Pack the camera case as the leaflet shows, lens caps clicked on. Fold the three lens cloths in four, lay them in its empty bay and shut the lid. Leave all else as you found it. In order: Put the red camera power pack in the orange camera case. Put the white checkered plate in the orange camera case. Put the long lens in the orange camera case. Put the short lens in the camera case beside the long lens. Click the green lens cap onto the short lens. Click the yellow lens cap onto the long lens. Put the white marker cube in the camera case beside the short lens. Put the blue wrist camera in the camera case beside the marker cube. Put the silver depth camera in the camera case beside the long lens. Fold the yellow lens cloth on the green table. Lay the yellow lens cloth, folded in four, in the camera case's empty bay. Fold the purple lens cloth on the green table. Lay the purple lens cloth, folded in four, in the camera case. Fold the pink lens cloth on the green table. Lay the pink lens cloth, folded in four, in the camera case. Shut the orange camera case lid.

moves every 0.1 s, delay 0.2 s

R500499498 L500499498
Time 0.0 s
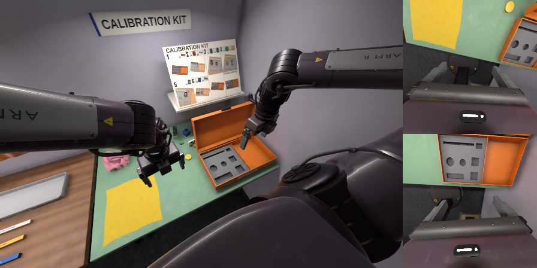C546 R551604338500600500584500554110e602513288 L468611305500600500584500554110e436495249 E467546

hold
L502500499500500499500
L506501501501499497500
L511501502501498494500
L516501503501497492500
L520501504502496490500
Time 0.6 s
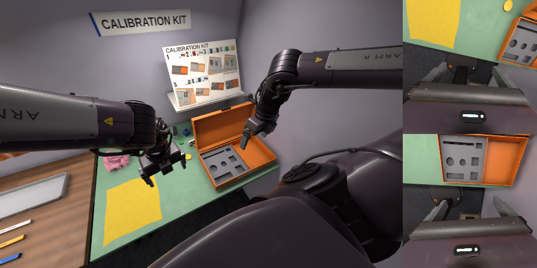C546 R551604338500600500584500554110e602513288 L470612306503600500584497555110e435496250 E467546

L524499504502495488500e487509506
L528498506501493485500e485511506
L531496508501492483500e481515508
L533493510501491481500e478518508
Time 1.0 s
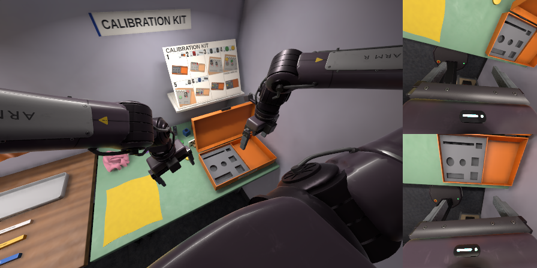C546 R551605338500600500584500554110e602513288 L480612308519598503578483560110e429499252 E467546

L534489511501489478500e476521507
L534484514500487476500e474524507
L533479517499485474500e473527507
L529475519497484473500e472530505
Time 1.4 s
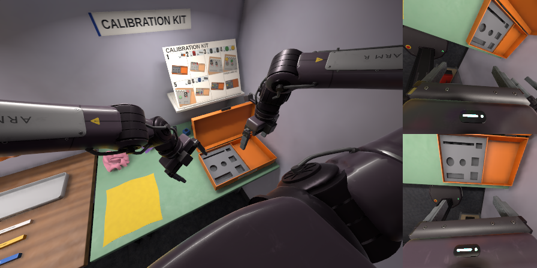C546 R551604338500600500584500554110e602513288 L495608313547588509559461571110e420506254 E467546

L524472521496483471500e472534504
L519472521494482471500
L515474516492484471500
L514478510490486472500
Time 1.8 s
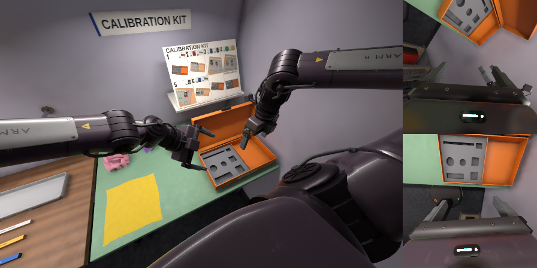C546 R551605338500600500584500554110e602513288 L507598323575563520520449584110e408518256 E467546

L513483505489489474500
L513487501488491475500
L511488500487492475500
L507488500486492474500e491550497
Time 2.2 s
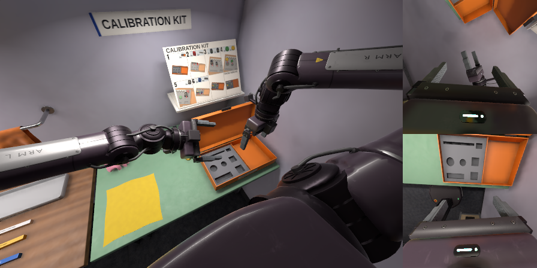C546 R551605338500600500584500554110e602513288 L513589327590533529484463592110e399536257 E467546

L501489503485491474500e492553493
L495490504485490474500e495551490
L489492506485490474500e498551487
L485496508484490474500e500550484
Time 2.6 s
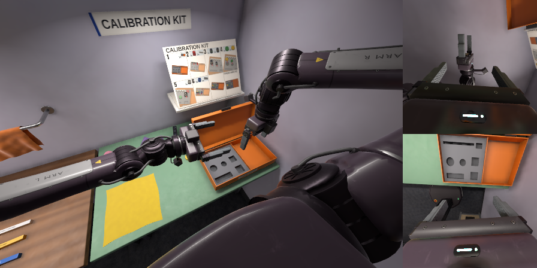C546 R551604338500600500584500554110e602513288 L515584329593504537463495593110e395557256 E467546

L480500510483489474500e502549481
L476499512483487473500e505547479
L474494515483485472500e510546479
L470483522483482471500e516544481
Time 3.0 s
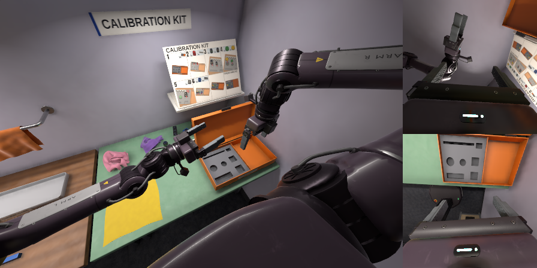C546 R551604338500600500584500554110e602513288 L508583334582481554454535582110e394578248 E467546

L462473528482478468500e523542484
L451471530480475465500e527540485
L438479527478474463500e530538484
L427493520476475461500e532536482
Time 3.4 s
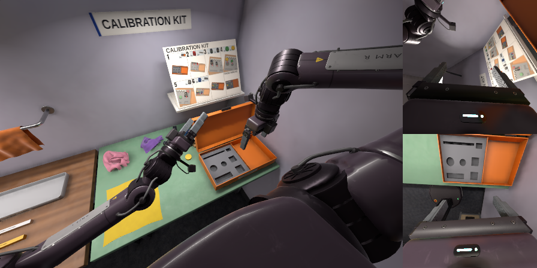C546 R551604338500600500584500554110e602513288 L493575345549468581460575553110e400598240 E467546

L421509511476475460500e533533480
L418524501476475461500e533529480
L419533492477476462500e531524480
L422537484479477464500e529519483
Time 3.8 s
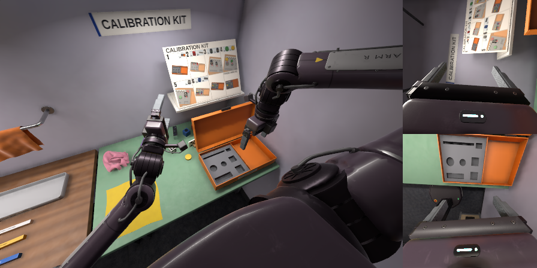C546 R551604338500600500584500554110e602513288 L460575353500488599501599512110e413613231 E467546

L429537477481478468500e525514487
L435537471482479470500e521510490
L442536466484481472500e518508491
L449537462485482473500e516506491
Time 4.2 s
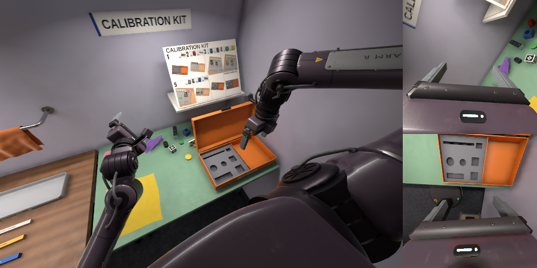C546 R551604338500600500584500554110e602513288 L428592345471528592551585491110e425622222 E467546

L457537459486483474500
L465535457488483476500
L473533457489484477500
L479529458490486479500
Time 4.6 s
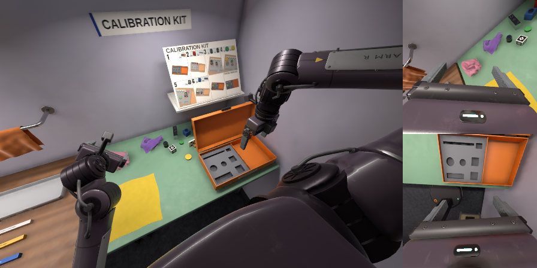C546 R551604338500600500584500554110e602513288 L407610329467560573583555493110e434625217 E467546

L484526459491487480500
L487524461492488482500
L490521465493489484500
L492518468494489486500e504501492
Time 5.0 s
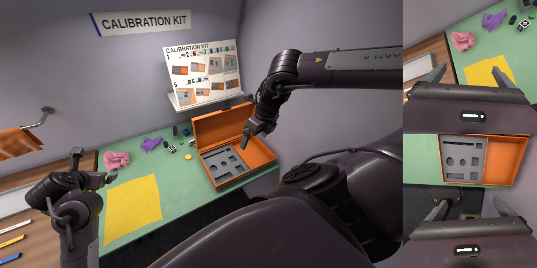C546 R551605339500600500584500554110e602513288 L398623310475579557596526507110e439627212 E467546

L494516471494490488500e504501492
L496513475495492490500e503501494
L497510479497494492500
L498507485498496495500
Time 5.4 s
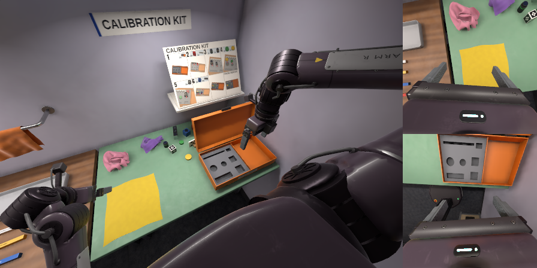C546 R551605339500600500584500554110e602513288 L395631297484588546598507521110e442628209 E467546

L499505490498497497500
L499502494499498498500
hold
hold
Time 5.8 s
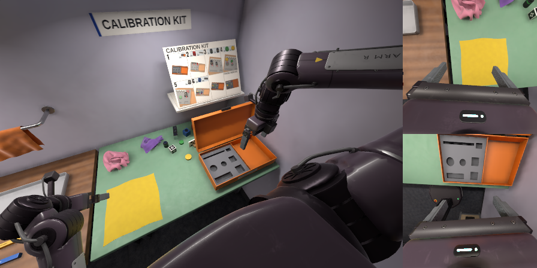C546 R551604339500600500584500554110e602513288 L394634292488590542596500527110e444628207 E467546

hold
L500500498
E506498
E527492
E556483
